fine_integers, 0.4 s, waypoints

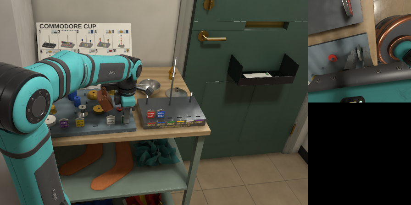R 485 -144 827, 0 0 -100, -96 -27 0, 19. Camera -502 -244 1590, 82 0 -57, 5 -100 8
48476,-14411,82716,25070,-18915,35,1906

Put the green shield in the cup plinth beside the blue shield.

48527,-14371,82551,25073,-18919,44,6
